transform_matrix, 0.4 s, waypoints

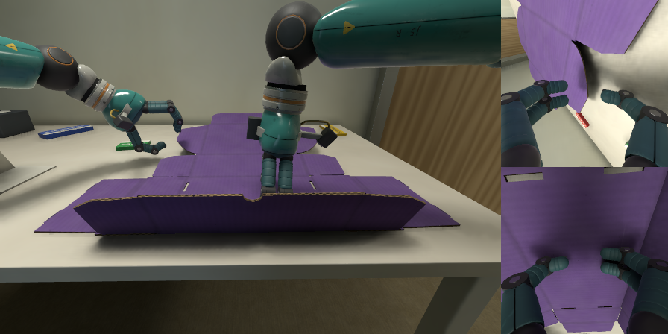R 495 -28 4, 0 11 -99, -100 -1 0, 42, tips 0 -30 130, 12 28 130, -12 29 131. L 693 190 52, 43 -63 -65, -10 68 -73, 43, tips 0 30 129, 12 -30 131, -12 -29 131. Base. Head 0 24. Camera 191 0 197, 91 0 -41, 0 -100 0
right matrix: 0.013 -1.000 -0.002 0.495 -0.993 -0.013 0.115 -0.028 -0.115 0.001 -0.993 0.004; gripper: 0.042; thumb: 0.000 -0.030 0.130; index: 0.012 0.028 0.130; middle: -0.012 0.029 0.131
left matrix: -0.900 -0.100 0.425 0.693 -0.374 0.680 -0.631 0.190 -0.226 -0.727 -0.649 0.052; gripper: 0.043; thumb: 0.000 0.030 0.129; index: 0.012 -0.030 0.131; middle: -0.012 -0.029 0.131
base: 0.000 0.000 0.000
head: 0.000 0.420

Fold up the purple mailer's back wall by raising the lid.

right matrix: 0.013 -1.000 0.004 0.495 -0.993 -0.012 0.120 -0.029 -0.120 -0.006 -0.993 -0.007; gripper: 0.045; index: 0.012 0.033 0.137
left matrix: -0.813 -0.380 0.440 0.704 -0.568 0.683 -0.460 0.191 -0.126 -0.624 -0.771 0.050; thumb: 0.000 0.031 0.130
